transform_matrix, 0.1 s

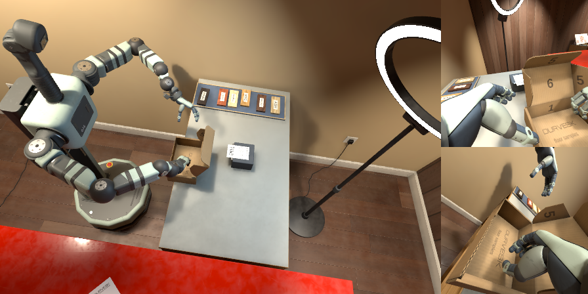R 567 -60 942, -2 0 -100, 31 95 0, 24, tips 14 27 102, 17 58 104, 3 69 105, -10 67 102. L 557 162 1042, 14 -69 -71, -98 -19 -1, 77, tips 13 4 105, 18 -85 105, 4 -86 105, -10 -87 102. Base. Camera 756 -631 2179, -1 50 -86, 99 14 7
right matrix: -0.952 0.307 -0.016 0.567 0.307 0.952 0.005 -0.060 0.016 0.000 -1.000 0.942; gripper: 0.024; thumb: 0.014 0.027 0.102; index: 0.017 0.058 0.104; middle: 0.003 0.069 0.105; ring: -0.010 0.067 0.102
left matrix: 0.129 -0.982 0.139 0.557 -0.702 -0.190 -0.687 0.162 0.701 -0.009 -0.713 1.042; gripper: 0.077; thumb: 0.013 0.004 0.105; index: 0.018 -0.085 0.105; middle: 0.004 -0.086 0.105; ring: -0.010 -0.087 0.102
base: 0.000 0.000 0.000

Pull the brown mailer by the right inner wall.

right matrix: -0.959 0.281 -0.021 0.566 0.281 0.960 0.009 -0.066 0.023 0.003 -1.000 0.948; gripper: 0.037; thumb: 0.013 0.016 0.104; index: 0.018 0.062 0.105; middle: 0.003 0.067 0.105; ring: -0.010 0.064 0.102
left matrix: 0.121 -0.985 0.124 0.558 -0.730 -0.173 -0.661 0.174 0.672 -0.011 -0.740 1.041; gripper: 0.070; thumb: 0.013 0.001 0.105; index: 0.018 -0.080 0.105; middle: 0.004 -0.083 0.105; ring: -0.010 -0.082 0.102
